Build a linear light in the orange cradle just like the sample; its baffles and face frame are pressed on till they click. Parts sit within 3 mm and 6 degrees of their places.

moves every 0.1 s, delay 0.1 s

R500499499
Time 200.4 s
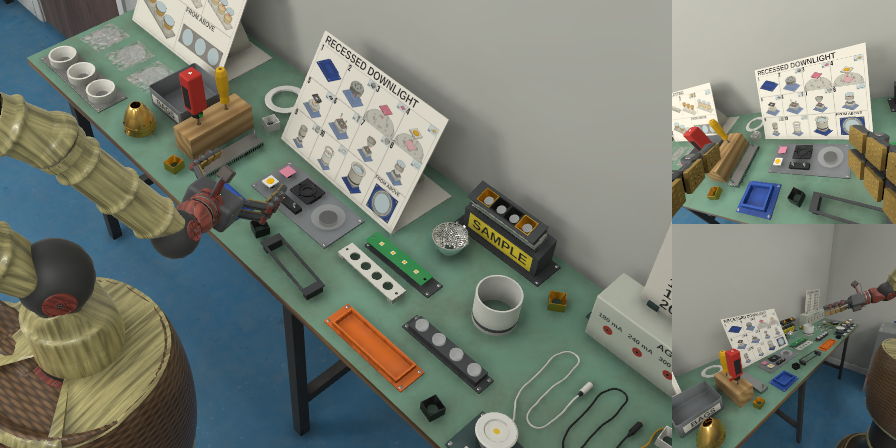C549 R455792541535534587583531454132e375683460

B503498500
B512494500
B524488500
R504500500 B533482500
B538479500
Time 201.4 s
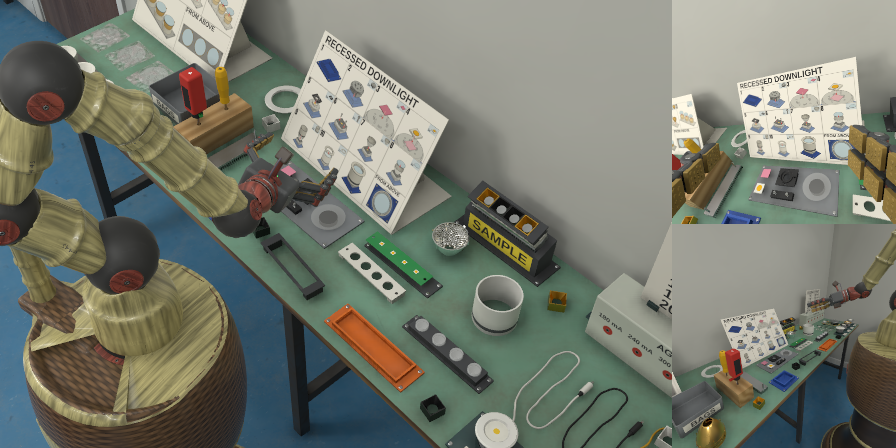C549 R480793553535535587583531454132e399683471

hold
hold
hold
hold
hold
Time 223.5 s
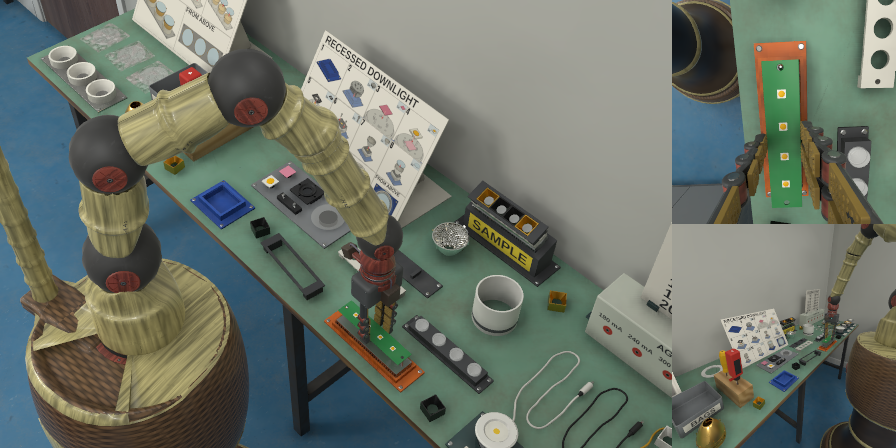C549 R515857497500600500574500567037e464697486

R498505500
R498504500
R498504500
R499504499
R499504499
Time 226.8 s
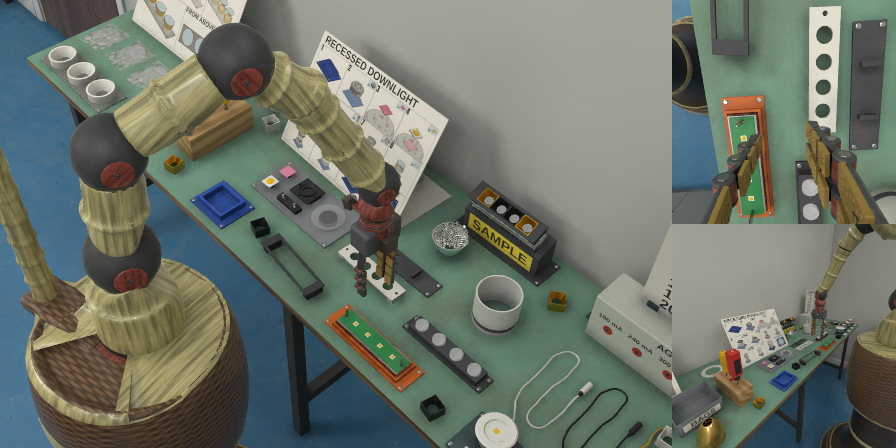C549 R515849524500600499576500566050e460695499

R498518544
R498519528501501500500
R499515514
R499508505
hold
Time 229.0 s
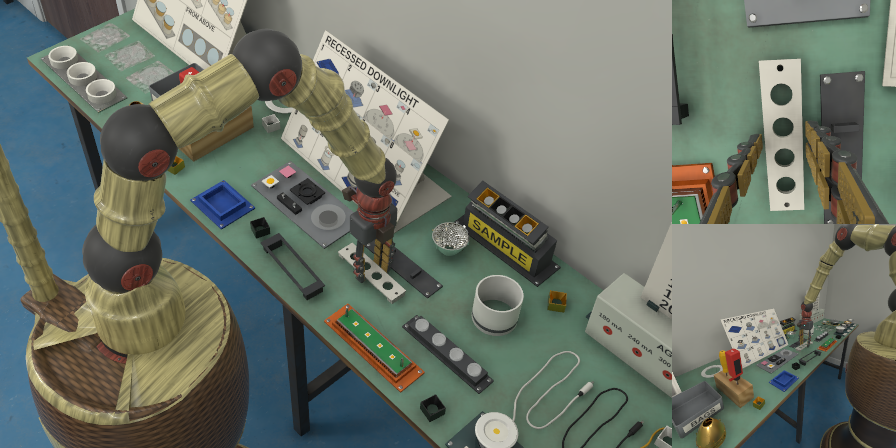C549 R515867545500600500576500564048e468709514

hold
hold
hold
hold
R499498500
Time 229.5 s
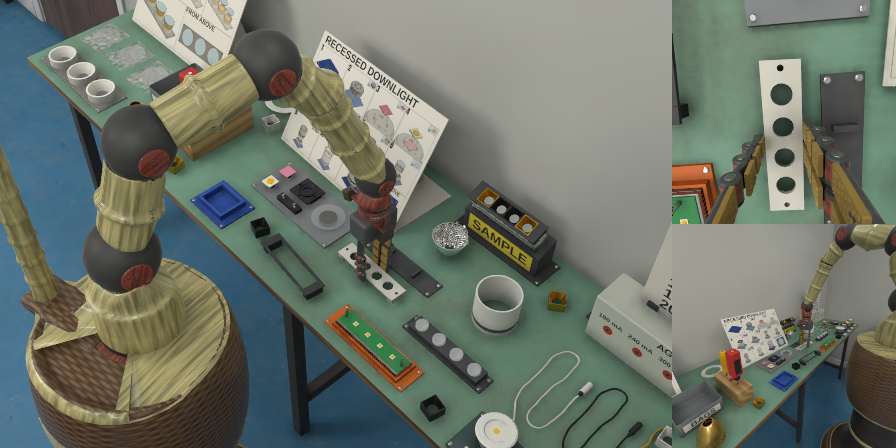C549 R515867545500600500576500564041e468709514

R499493499
R499485496
R500471488
R499462478
R499460465
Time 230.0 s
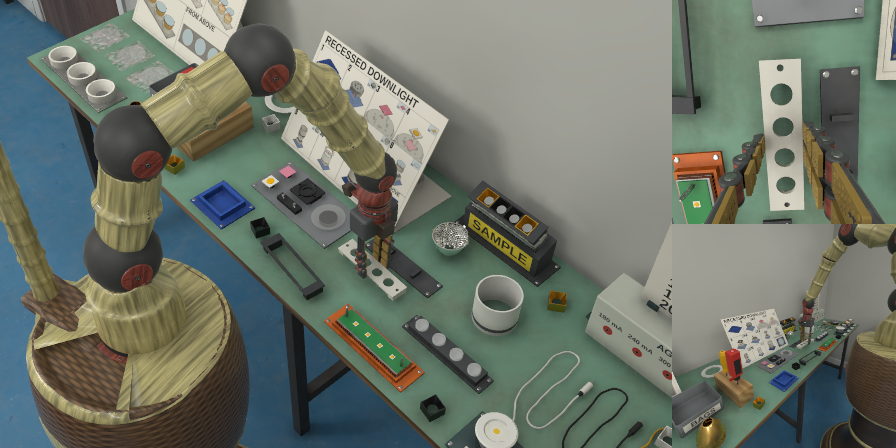C549 R515860542500600501576499564041e466705512

R499466454500499500500
R500478445
R500489441499499501500
R499498441
R500501445499499500500
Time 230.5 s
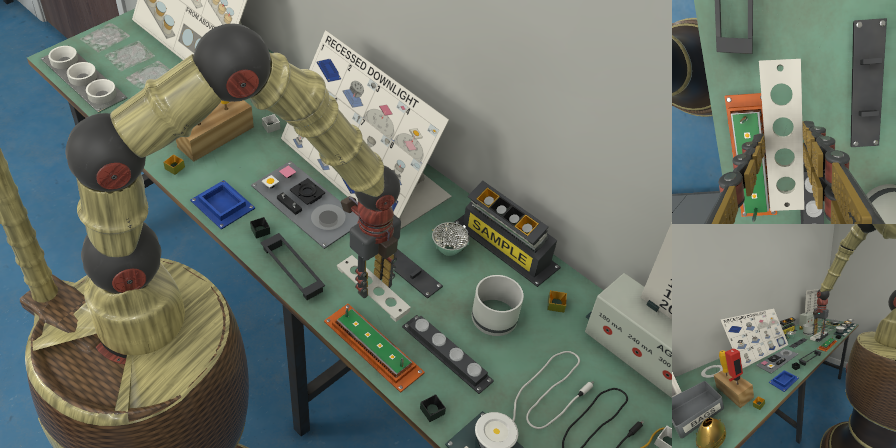C549 R515848516500600502576499566041e459693495

R499507454
R498512465498499500500
R498513479
R499510490
R499505496
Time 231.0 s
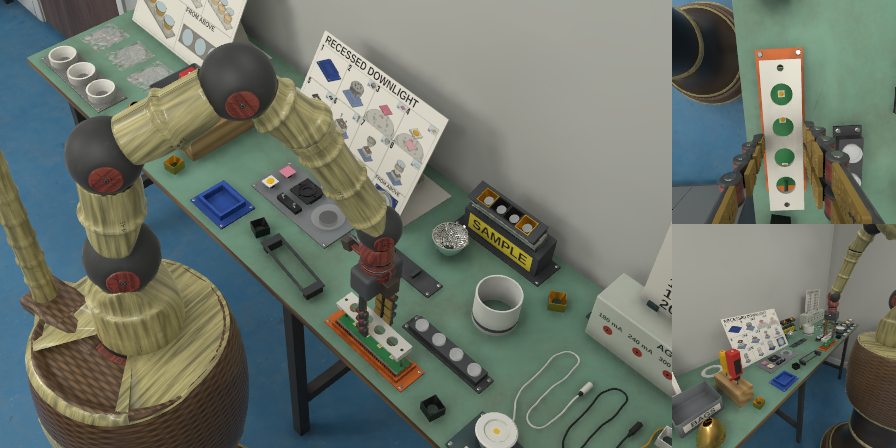C549 R515853498500600500575500566041e462695486

hold
hold
hold
R499499500
hold
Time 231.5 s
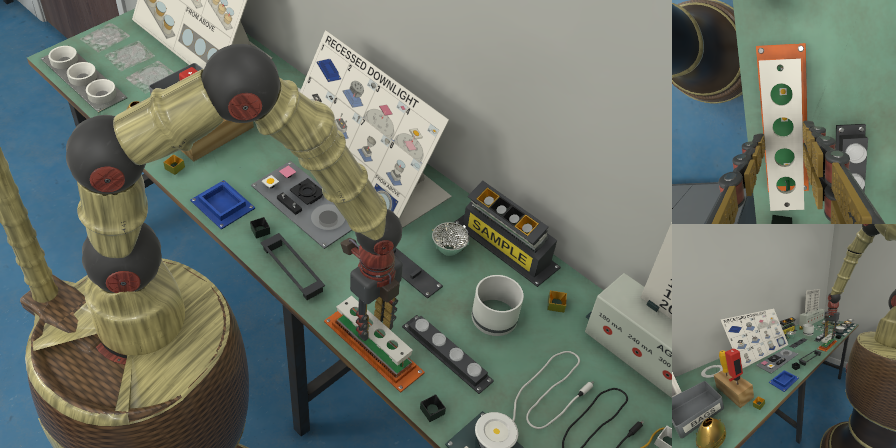C549 R515854497500600500575500566041e462695486

R499500500
R499502500
R499503500
R499504500
R499504500
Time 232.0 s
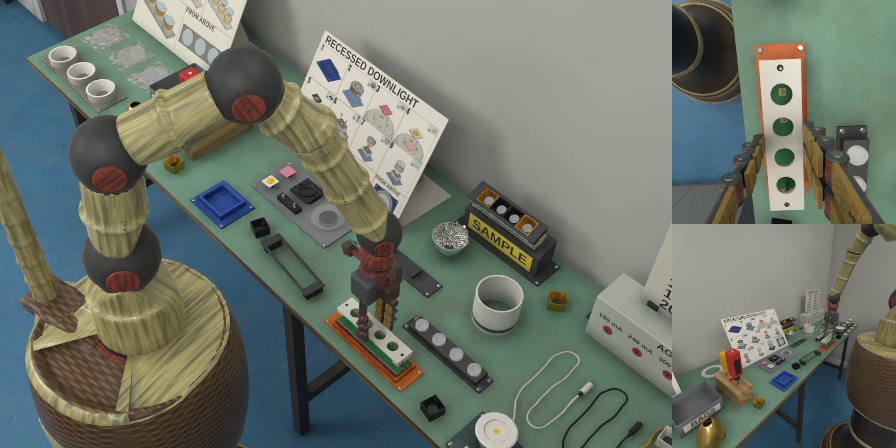C549 R515855497500600500575500566041e463696486

R499505500
R499504500
R499504499
R499504499
R499504500
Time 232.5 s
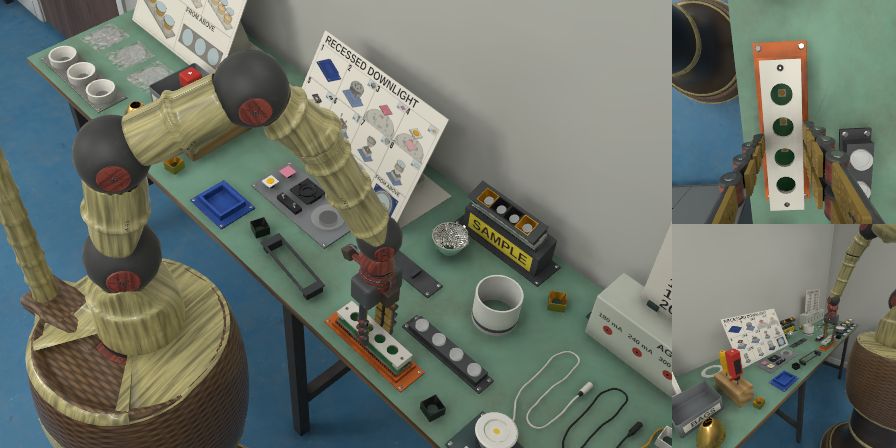C549 R515859497500600500575500567041e465698487

R499504500
R499504500
R499504500
R499504500
R499498500
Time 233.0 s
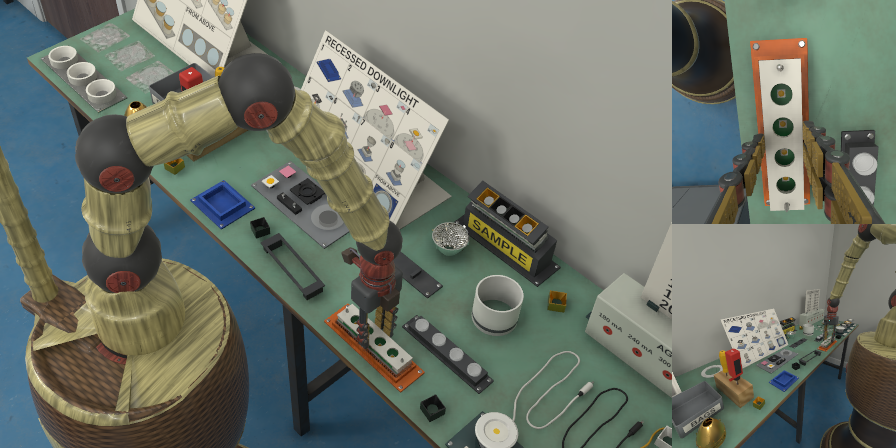C549 R515861497500600500575500567041e467700487

hold
hold
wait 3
R499498499500500500510
hold
hold
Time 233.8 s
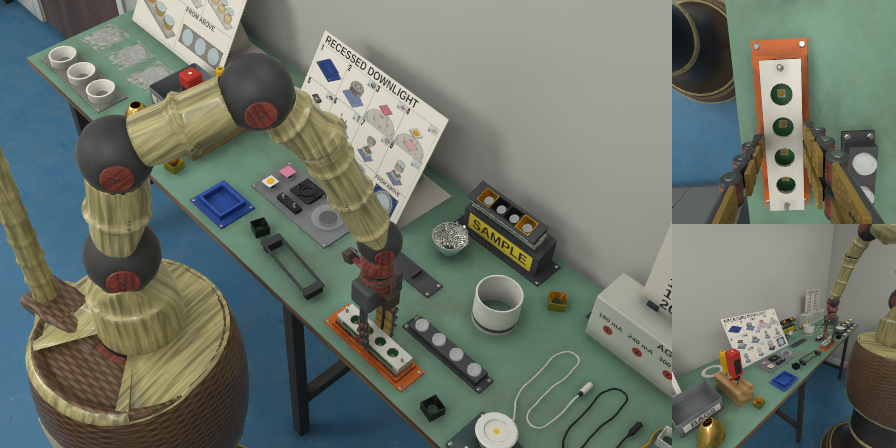C549 R515861497499600500574500567041e467700487

hold
R498499500
hold
R498497500
R499492500
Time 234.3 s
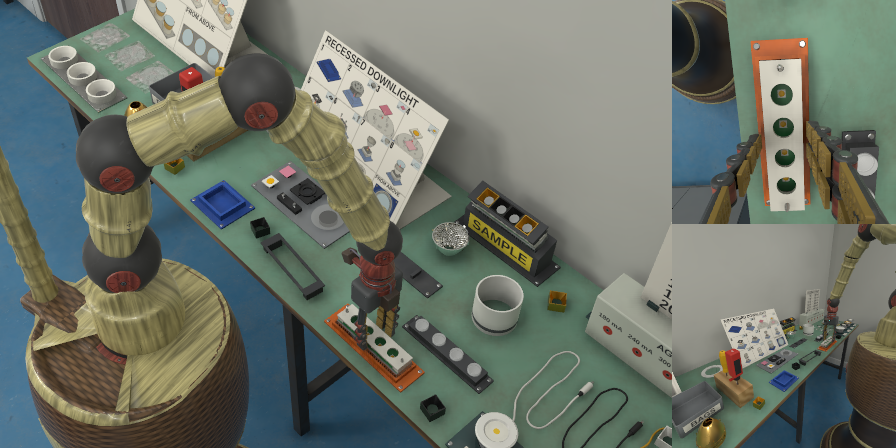C549 R515861497499600500575500567051e467700487

R500485499501500499500
R503477498501499499500
R508473496500498500500
R518479493500496500500
R529489490500495500500
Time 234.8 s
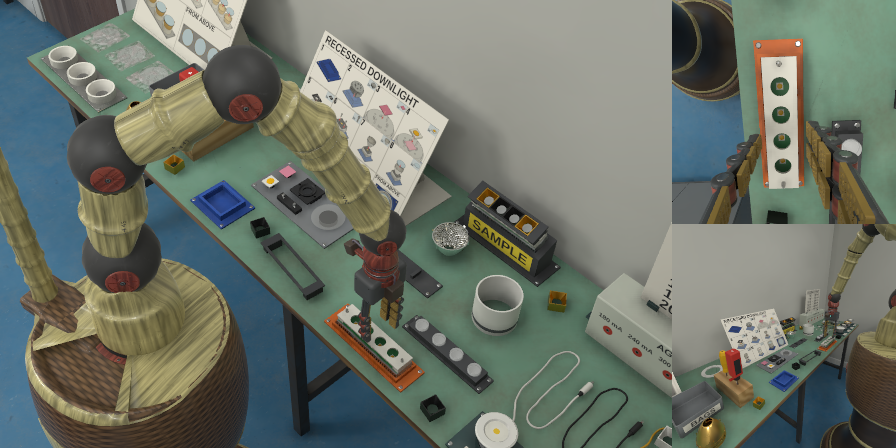C549 R518852496500600500573500568051e463695485

R542496486500493500500
R550498483500491500500
R555498481500489500500
R554498480500489500500
R552498480499490499500
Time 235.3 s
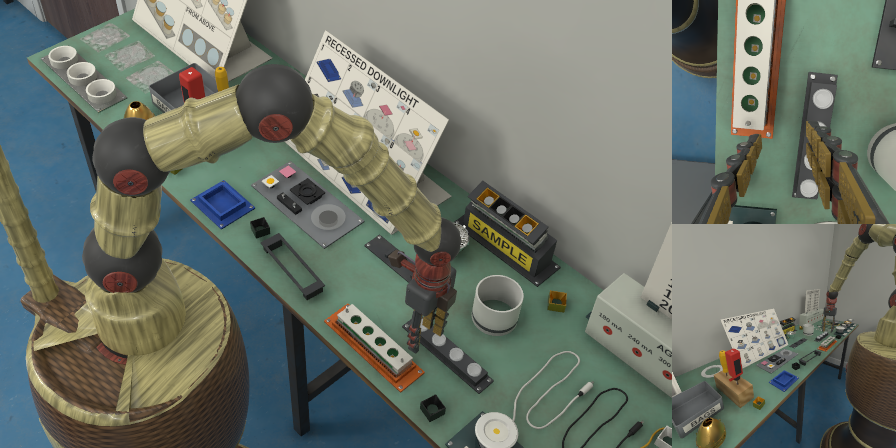C549 R542851488499600501562500579051e474700482

R547499483499491498500
R538501487500493498500
R527503490500494499500
R516505493
R507506497
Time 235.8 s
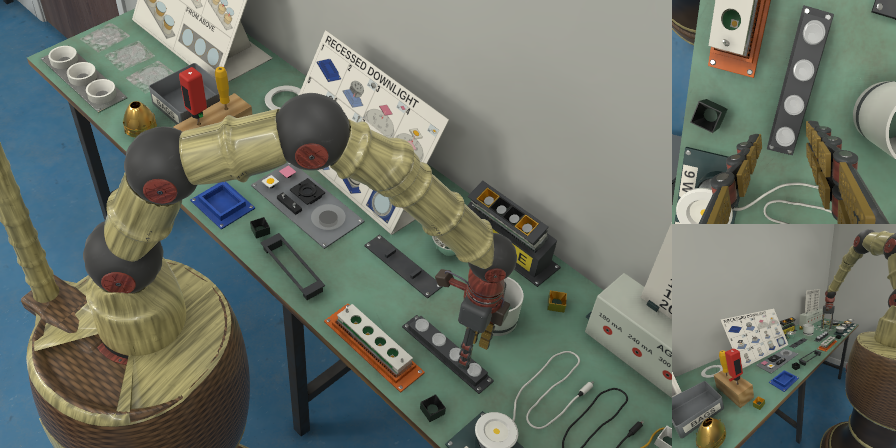C549 R563852480499600501550500586051e487711477

hold
hold
hold
hold
R500503499
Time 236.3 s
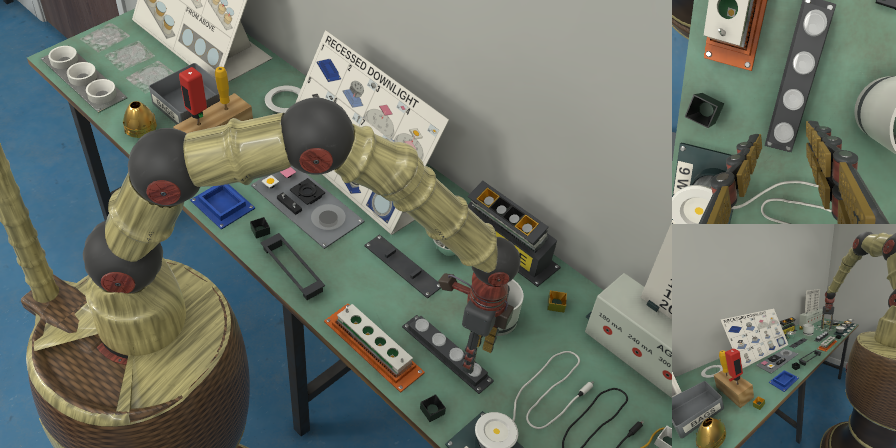C549 R564854480500600500550500586051e488712477

R501508498500499499500
R501515498
R500519499
R499517500
R499511500
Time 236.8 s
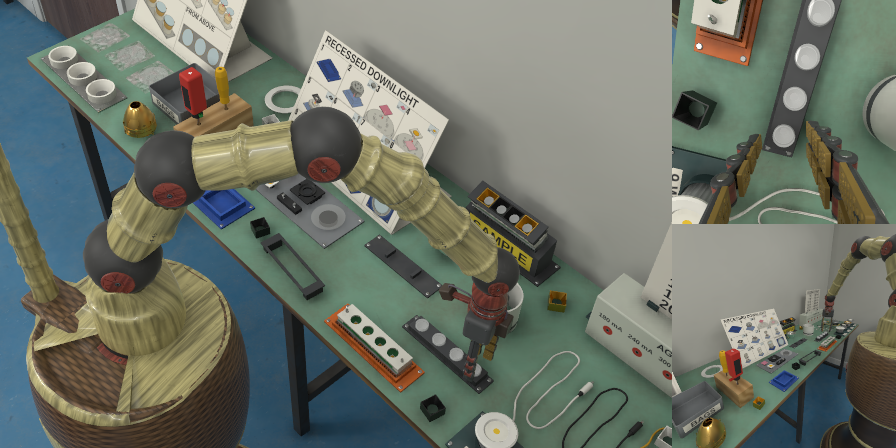C549 R565861480500600500550500587051e491716477

hold
hold
hold
hold
R499499500500500500472
hold
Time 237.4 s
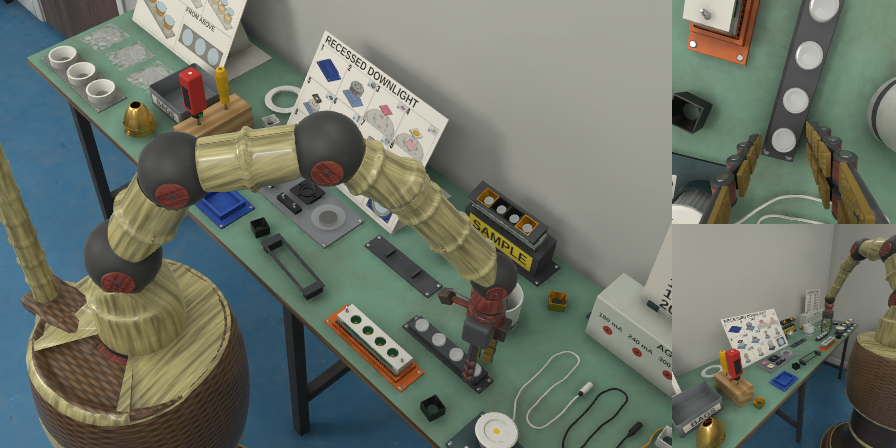C549 R565863480501600500550499587051e492718477

hold
hold
hold
hold
hold
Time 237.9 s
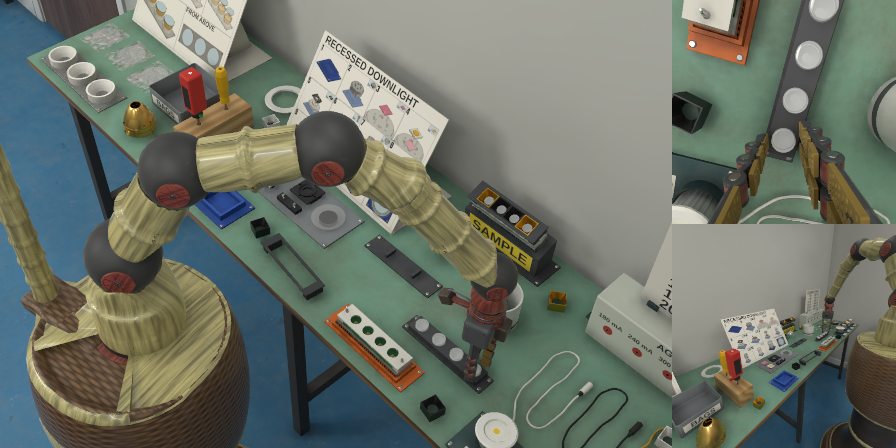C549 R565863480500600500550500587031e492718477

hold
R499497499
R499491499
R498484500
R495471501
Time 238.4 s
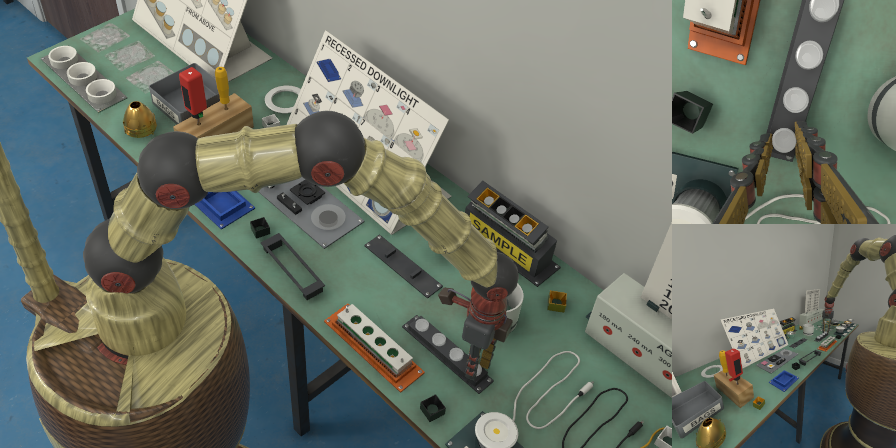C549 R565862480500600500550500587026e492717477

R490464502
R480465503
R468475505
R455486507
R446494509
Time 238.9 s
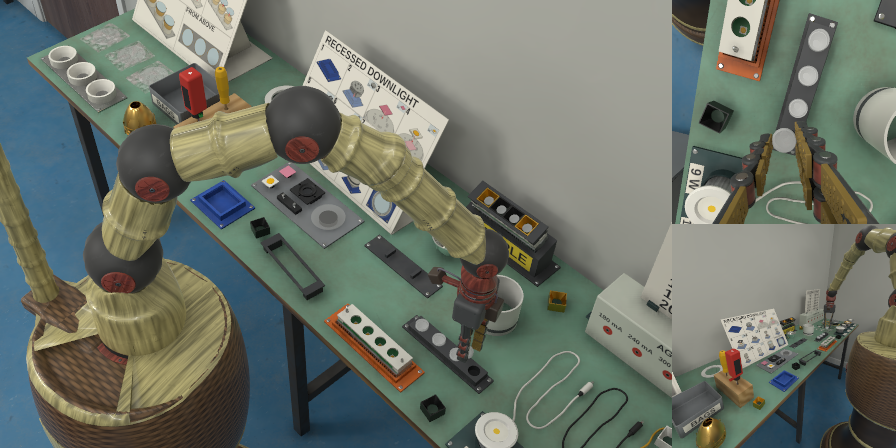C549 R557848481501600500550499587026e482705478

R441499510
R443500510
R453505508500501501500
R464510505
R479512503
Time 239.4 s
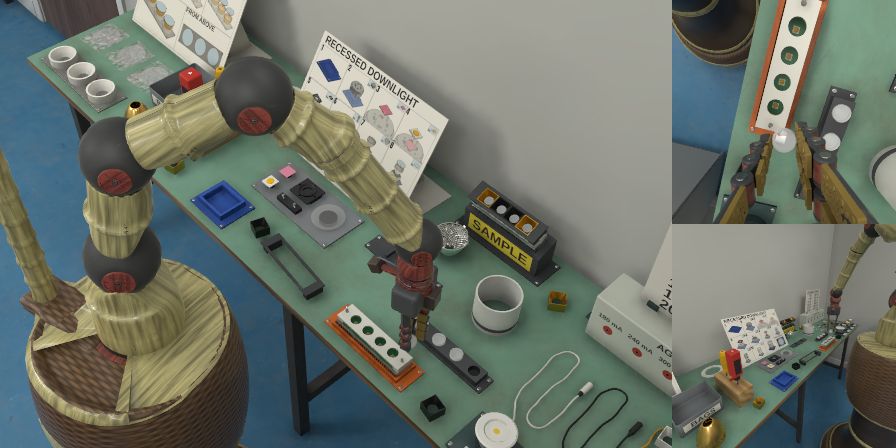C549 R530848486501600500550499587026e467695480

R489510502
R495504501
R497500500
hold
hold
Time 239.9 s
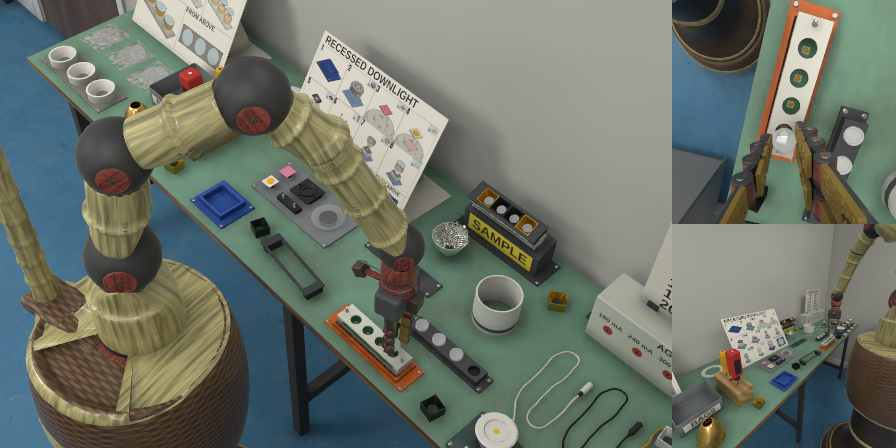C549 R525853487500600500550500586026e466696481

hold
R499499500
R499501500
R499503499
R499504499
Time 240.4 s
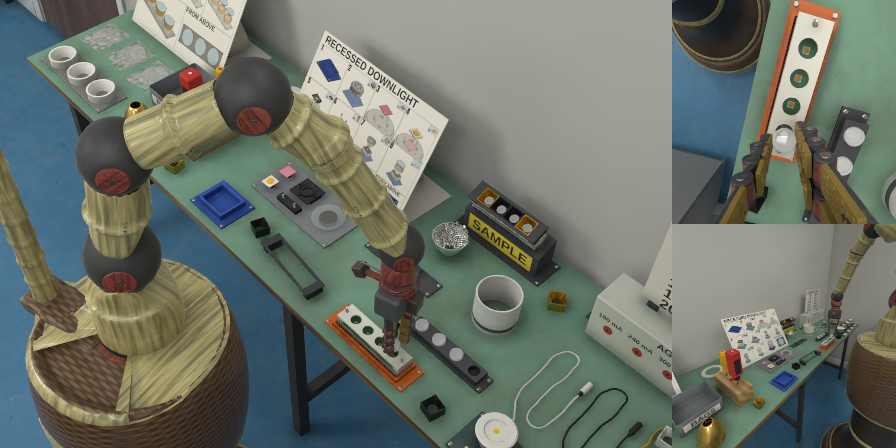C549 R524853487500600500550500586026e467696481

R499504499
R498504500
R498504500
R499504500
R499504500
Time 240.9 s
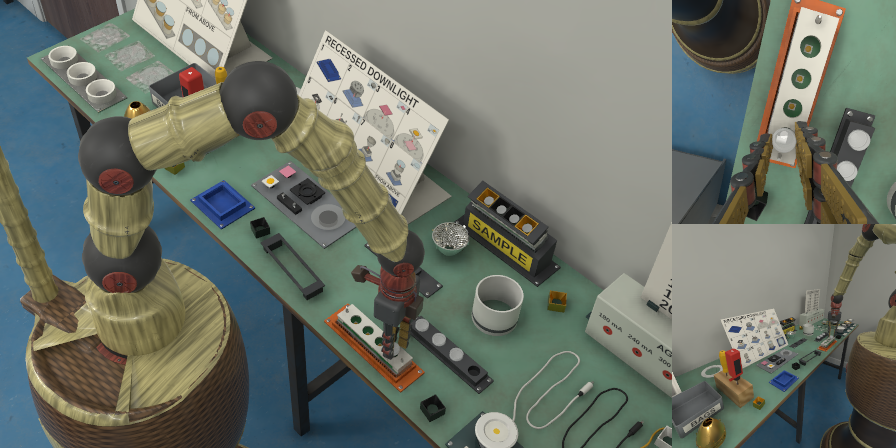C549 R524856487500600500550500586026e469698481

R499505500
R499505500
R499504500
R499498500
hold
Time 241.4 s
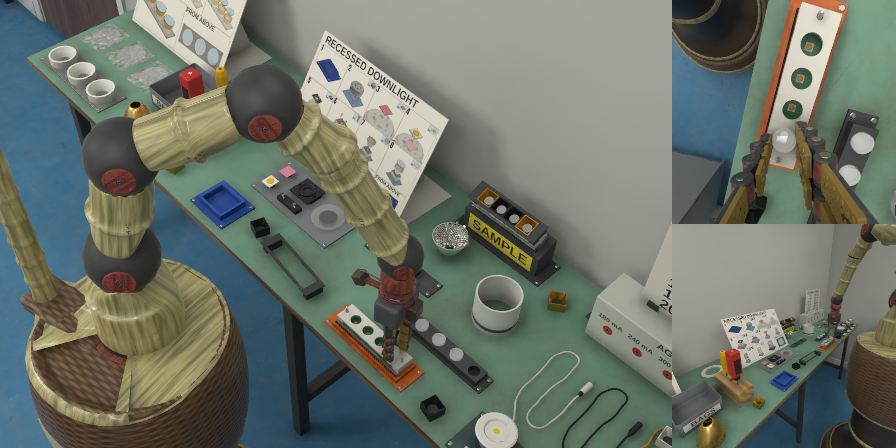C549 R524859487500600500550500586026e470700481

hold
hold
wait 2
R499498499500500500525
hold
hold
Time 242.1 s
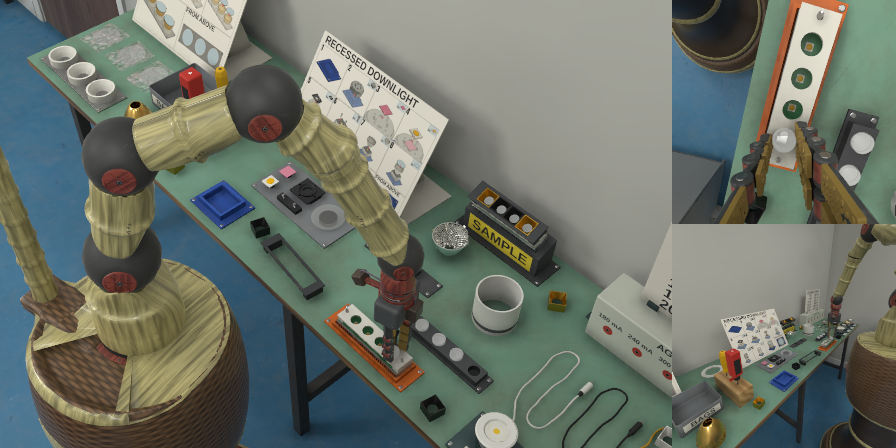C549 R525859487500600500550500586026e470700481

hold
hold
hold
hold
hold
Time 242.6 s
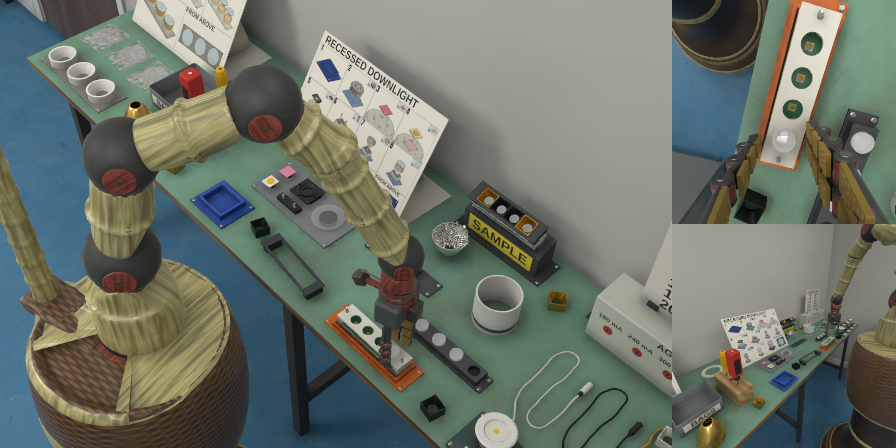C549 R525859487500600500550500586051e470700481

hold
R499494500
R499488500
R502476501500501500500
R507464503501503502500
R518463507503508505500
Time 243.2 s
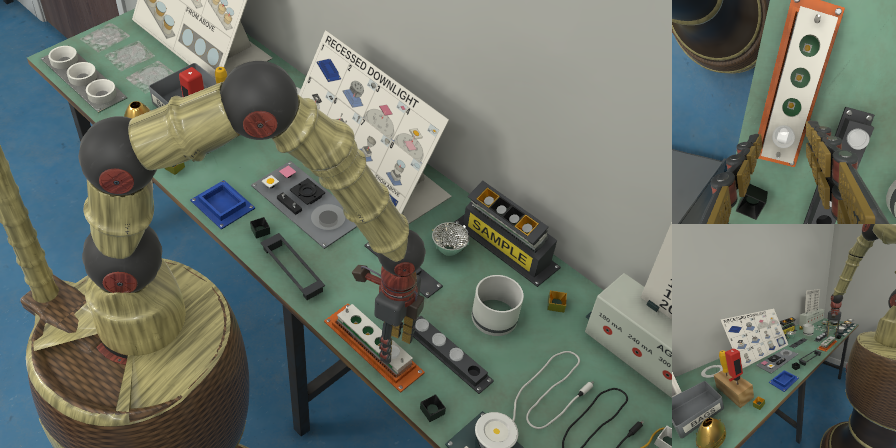C549 R525854487500600500551500586051e468697481

R530471510505513508500
R543485515508518510500
R554493519511523512500
R560498521513526512500
R562499522515527511500
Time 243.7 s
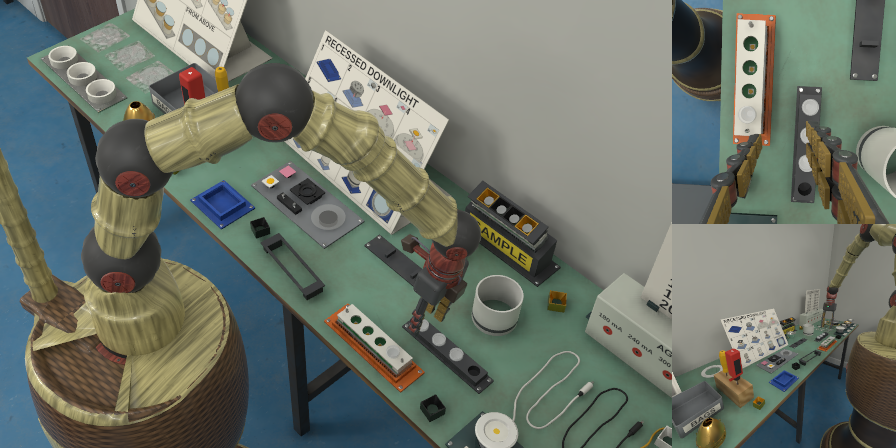C549 R542842493487598512571500571051e477700479

R561499522516527509500
R561498522517527508500
R562497522518527506500
R563498522519528504500
R563500522519528502500
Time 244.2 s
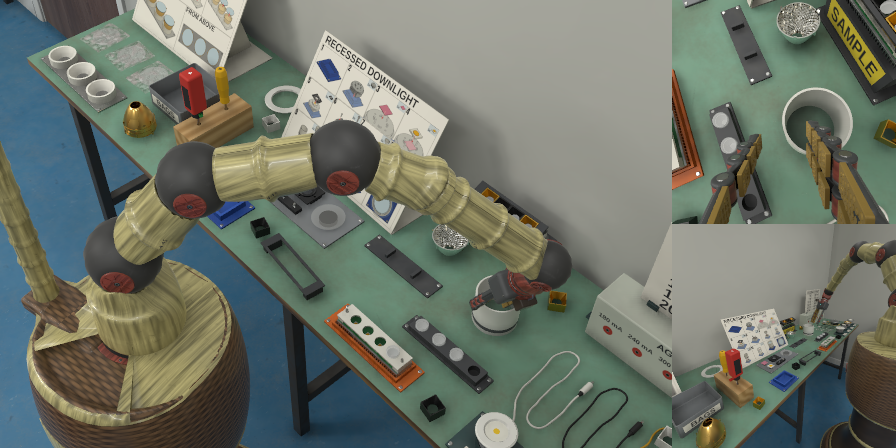C549 R575842505484588546595501531051e499722474

R561502521518527500500
R554508519516524499500
R544515515514520498500
R530524510510514498500
R517528505506509498500
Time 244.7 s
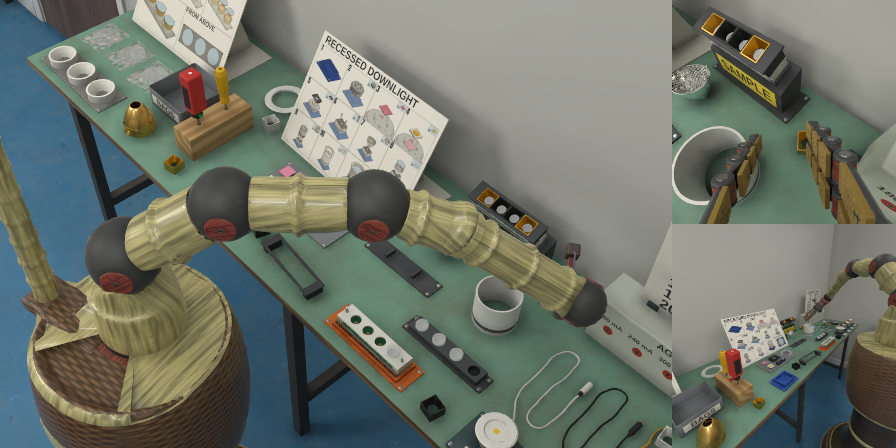C549 R604845515506570571599501490051e510742470

R507525502503505498500
R501518500
R499508499
hold
hold
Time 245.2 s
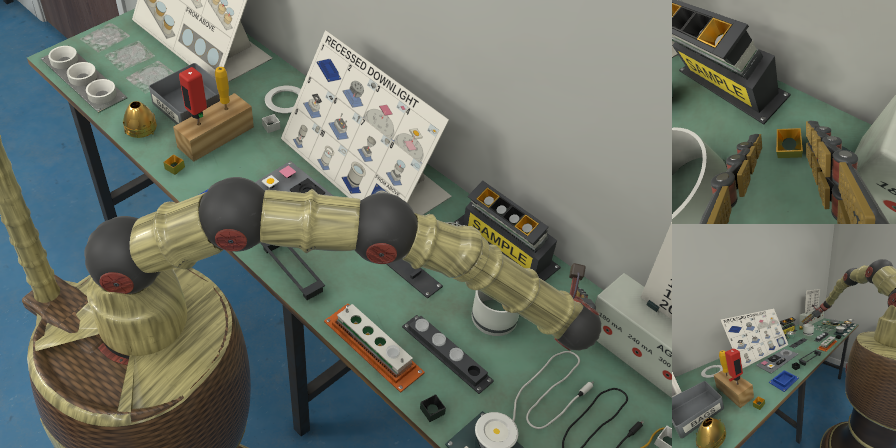C549 R610856516513566574598500482051e512752469

R498499500
hold
hold
hold
R498498500
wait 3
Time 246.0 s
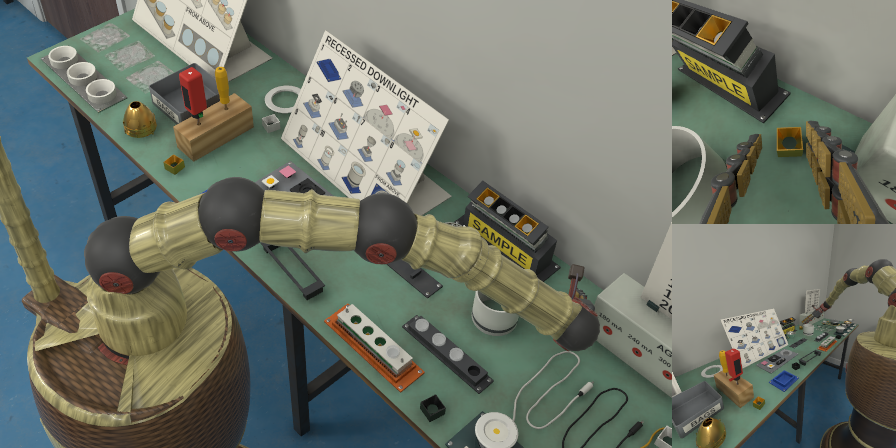C549 R609857516514566574598500482051e512752469

R500497505
R503497510500501500500
R505500515
R505506515500501500500
R503514511
R501518504
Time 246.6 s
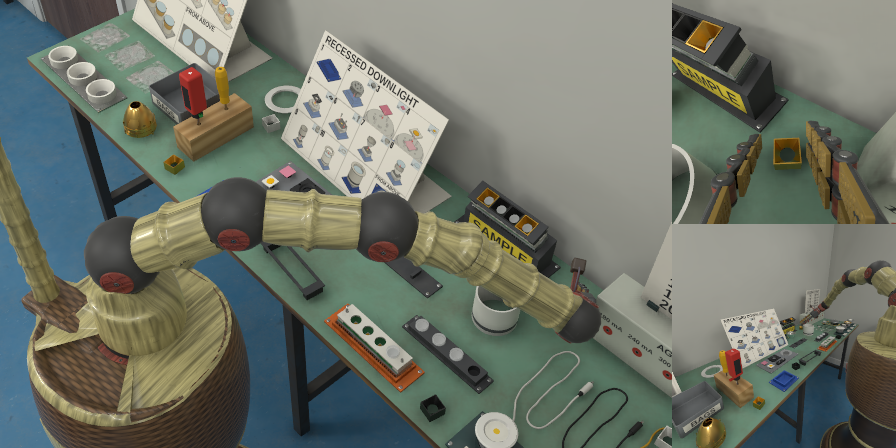C549 R612858522514566574598500481051e513755472

R498517499
R498511498
R498504499
hold
hold
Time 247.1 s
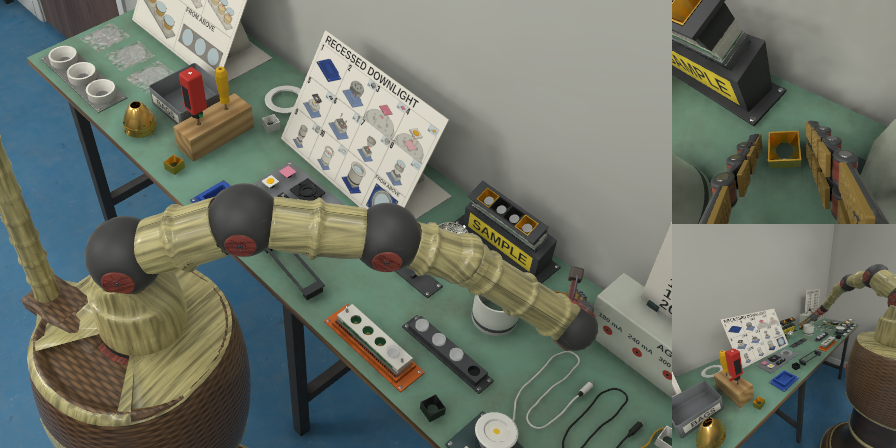C549 R612866522514566574598500481051e514761473

hold
hold
hold
R499497499
hold
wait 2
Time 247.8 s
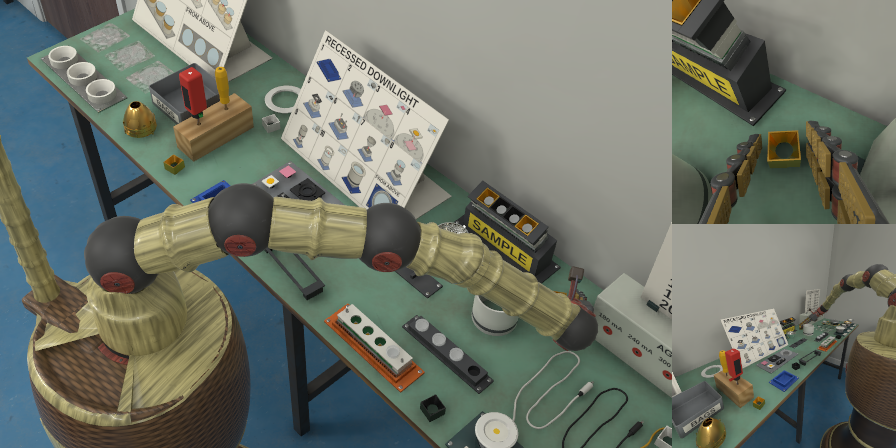C549 R612866522514566574598500480051e515761473

R498498500500500500475
hold
hold
hold
hold
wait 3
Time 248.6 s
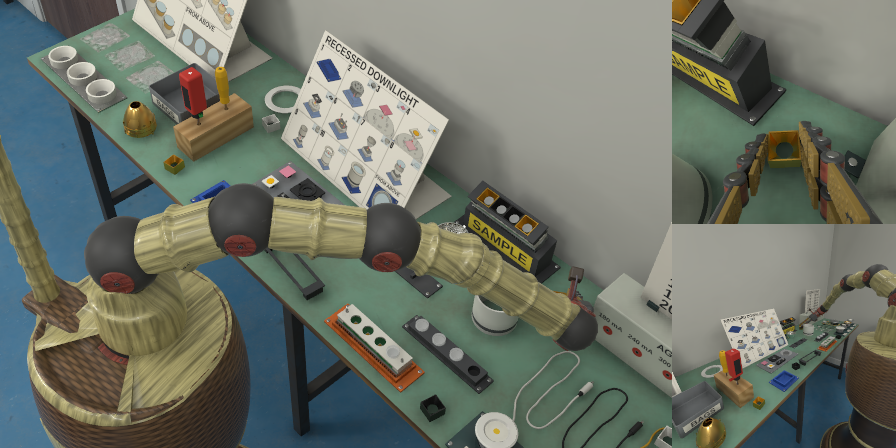C549 R612866522514566574598500480035e515761473

hold
hold
hold
hold
R498496500
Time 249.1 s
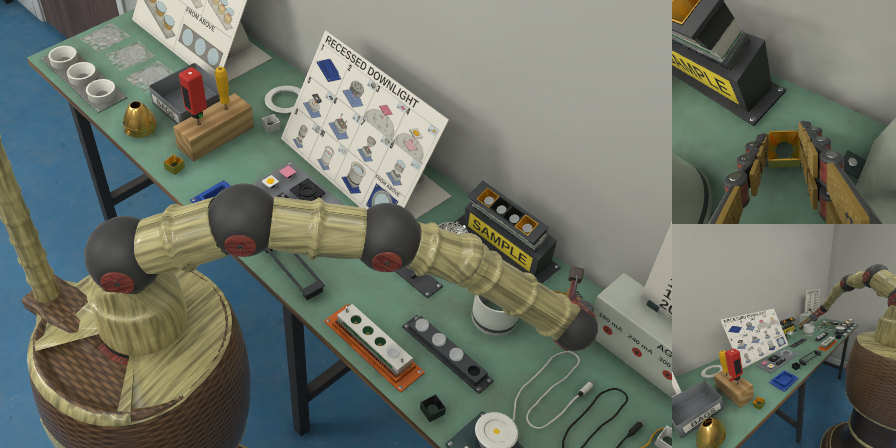C549 R612866522514566574598500480034e515761473

R498490500
R497481499500498500500
R493467498500494500500
R489454497500488499500
R484446495500482500500
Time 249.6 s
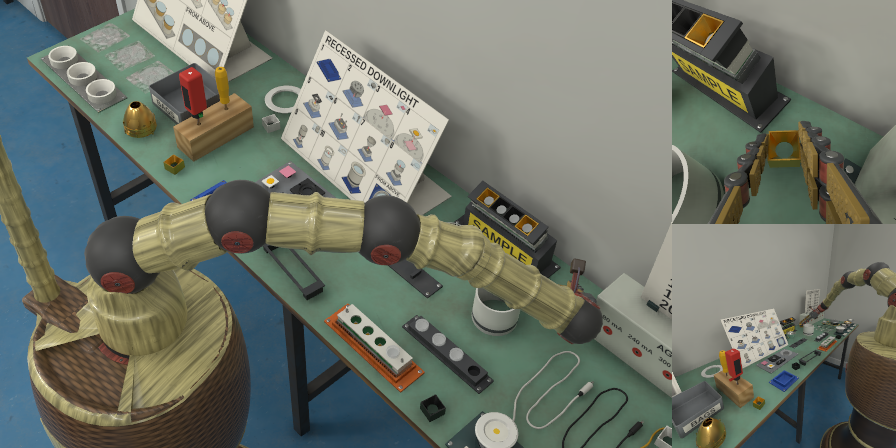C549 R611857522511566574599500485034e514756472

R479445494500476500500
R476450493501472501500
R475458493501470501500
R474472492500469501500
R473484492499468500500
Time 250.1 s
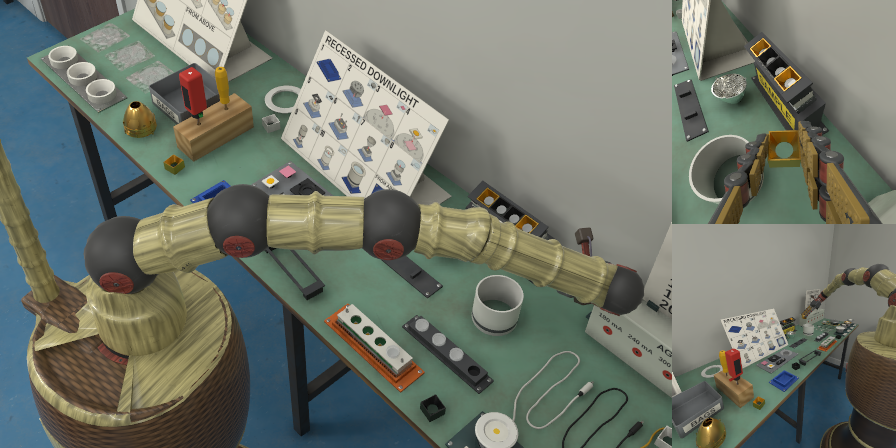C549 R601833519478566572596500529034e515752471

R471495491490469495500
R472499491481470487500
R475495492478473481500
R477496492478475479500
R481498491480477478500
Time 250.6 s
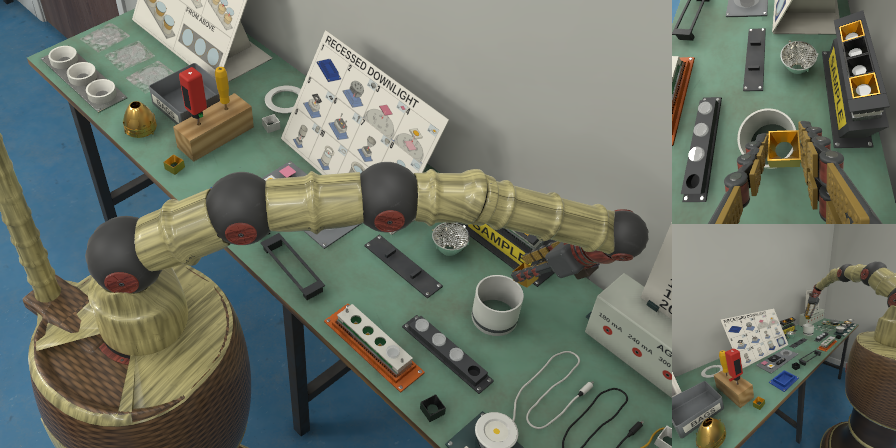C549 R589832514464586537570499572034e514746481

R483499491483477476500
R483499491485476475500
R480498492488474478500
R478497492492472483500
R477498492496470490500
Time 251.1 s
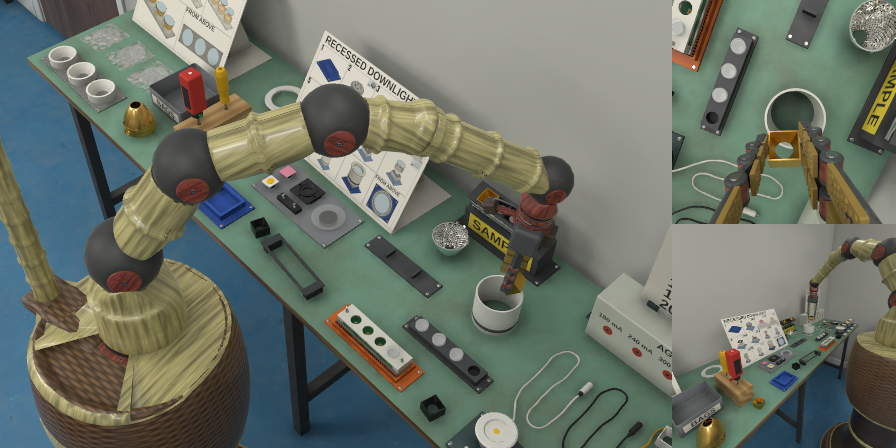C549 R578832510496600501528500596034e490712491

R476498492499470496500
R476498492500470499500
R476498492500470500500
R475498492500470500500
R474498492500471501500
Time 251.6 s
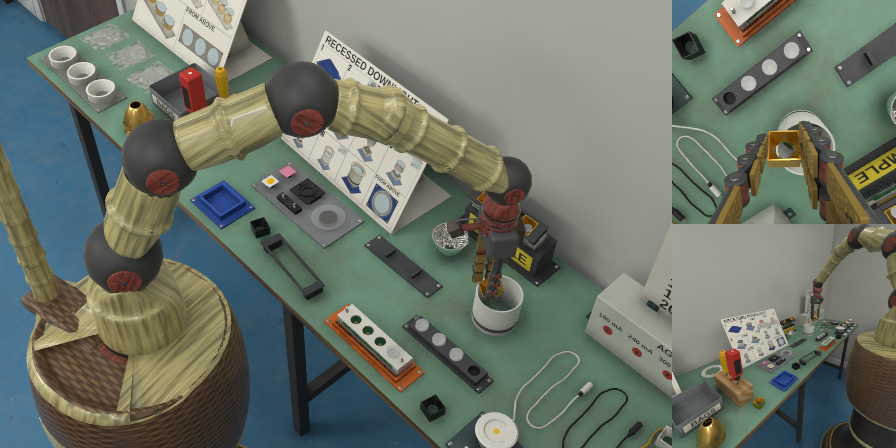C549 R568832506501600500480500598034e482705489

R475497492500471501500
R476498492500470501500
R475499492495470506500
R475498491486470515500
R475498491477470521500
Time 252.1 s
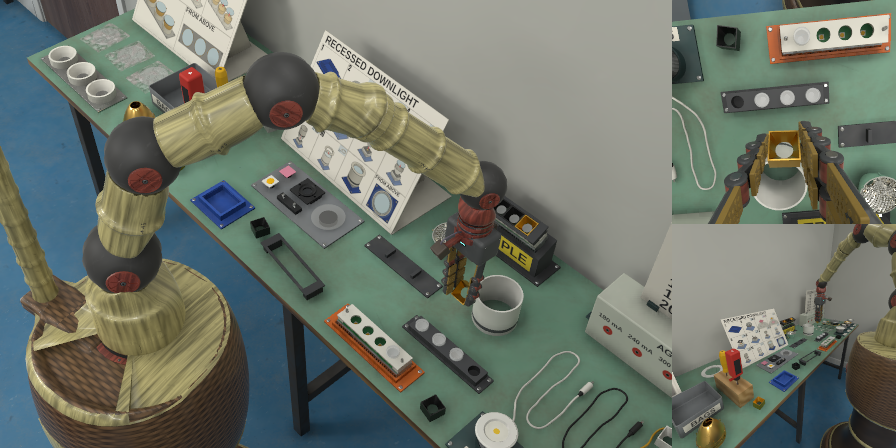C549 R555832502496600495433501574034e476700488

R476498491471471522500
R475498490467471519500
R475496488465471516500
R476495488469471510500
R477495490477470505500
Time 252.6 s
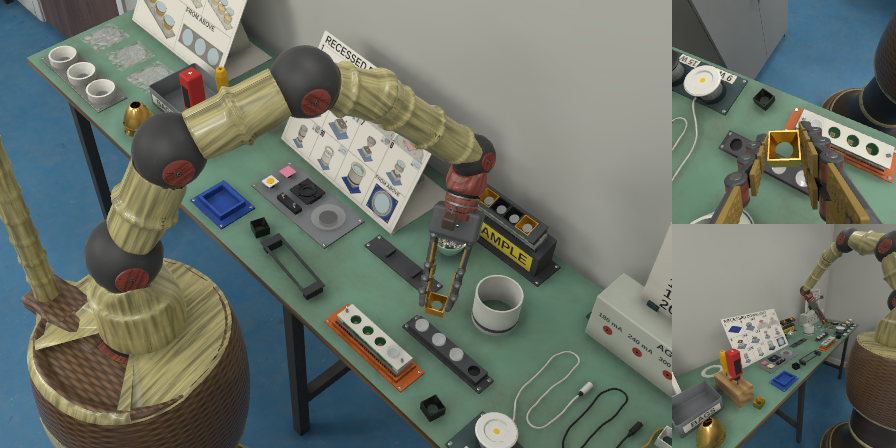C549 R544832497481577439404500530034e482709505

R477496491487470501500
R477497491495470500500
R477501491499470500500
R478507492500470500500
R478518493500471500500
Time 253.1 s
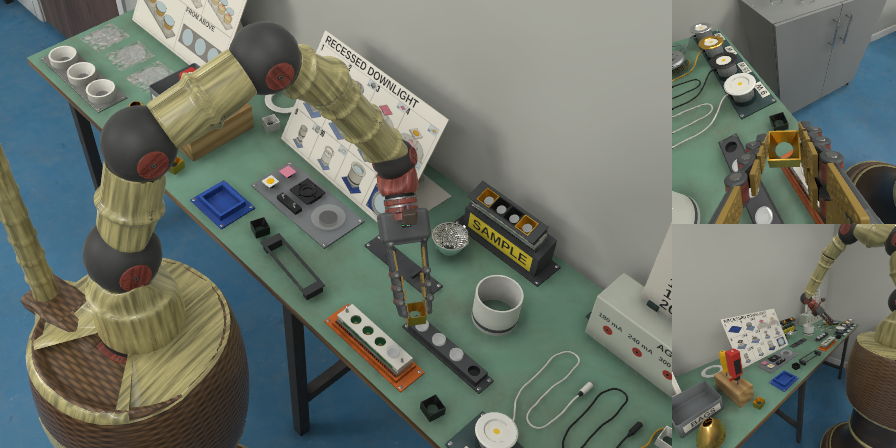C549 R531833492522565428404500471034e465702510

R479528494500472500500
R481533494501476500500
R484534495501480500500
R488527497501486501500
R493519498500492501500
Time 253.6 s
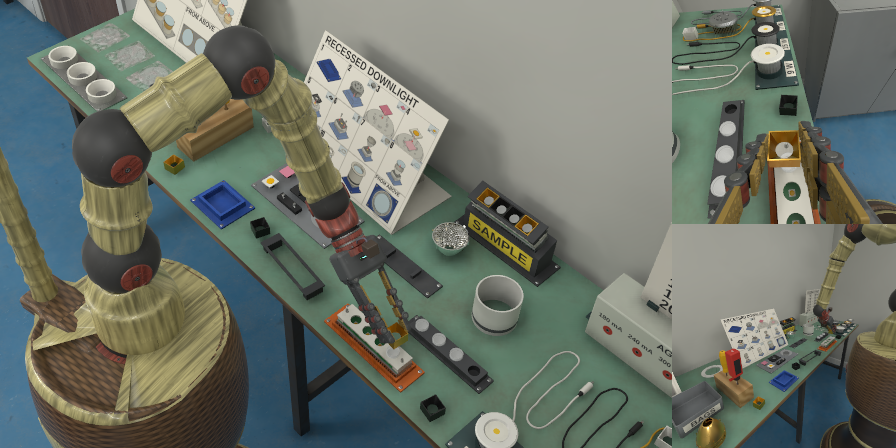C549 R523847489548565441422500437034e459704509

R497508499
hold
R499499499
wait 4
R500498499
hold
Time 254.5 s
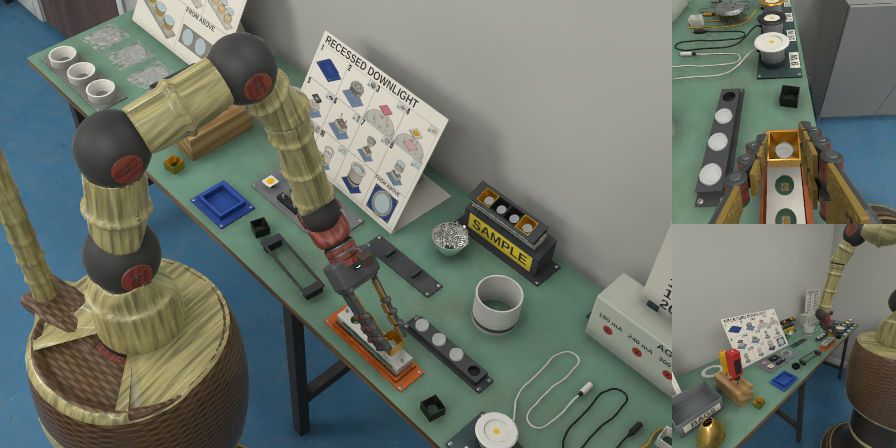C549 R522851489550566443425500434034e460707510

R500499500
hold
hold
hold
R500501499
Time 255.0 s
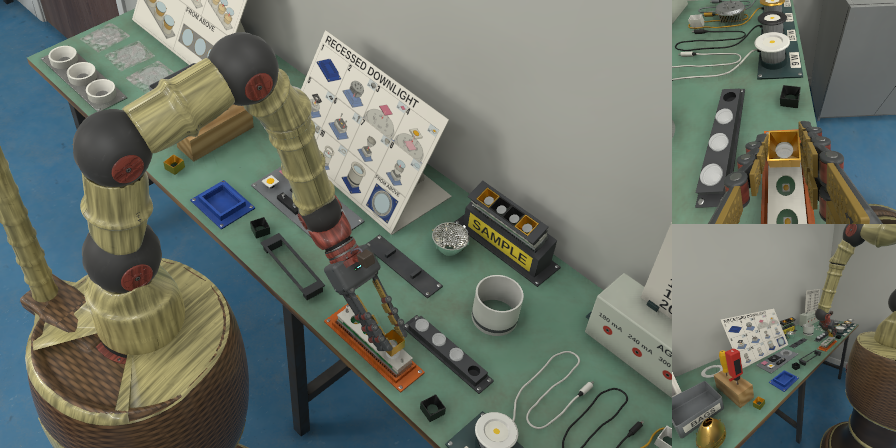C549 R523851489550566443425500434034e460707510

R500503498500499500500
R501504498
R500504499
R500504500
R499505500
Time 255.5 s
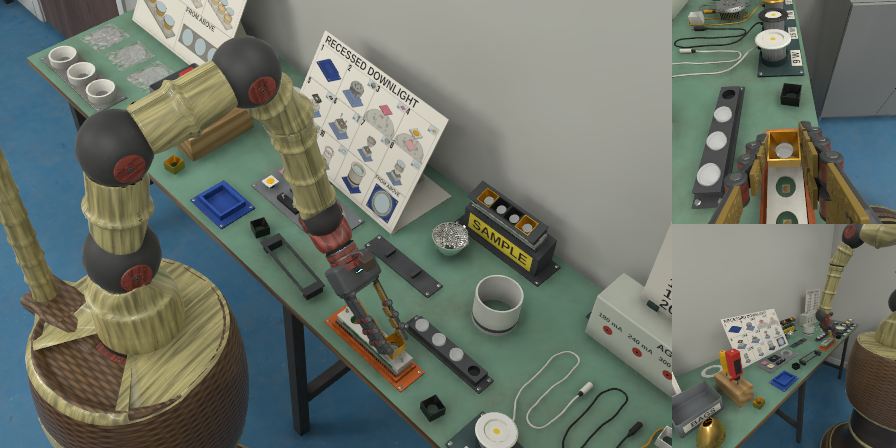C549 R523854489550566444425499433034e461709510

R499504499
R498505499
R499504499
R499505500
R499498499
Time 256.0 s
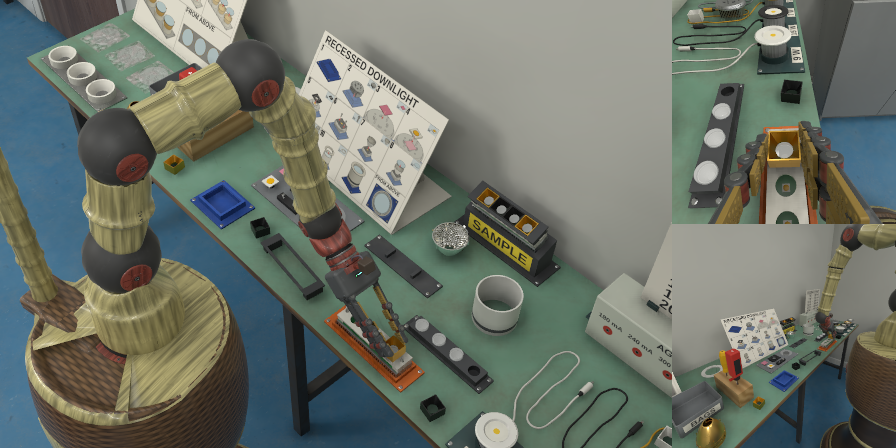C549 R523856489550565443425500433034e462711511

hold
R500499499
hold
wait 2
R499502499
R499506499
